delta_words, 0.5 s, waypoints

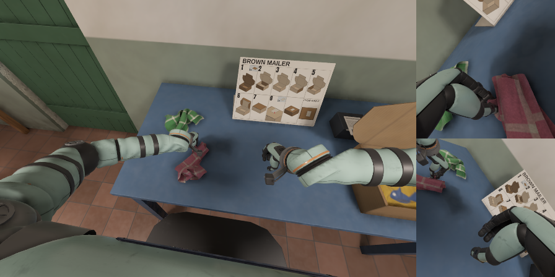R 188 492 245, 0 100 0, -11 0 99, 20, tips 13 23 104, 18 55 105, 4 56 106. L -66 681 428, 0 100 0, -28 0 -96, 0, tips 12 -31 105, 18 -42 105, 3 -39 106. Base. Head 9 54. Camera 704, 0 82 57, 100 0 0

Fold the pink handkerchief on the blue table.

R near 1 tipaway 0 open 1t500499500i500501500m500500500 L left 7 up 54 open 1t502487496i499507497m501504498 B500500500
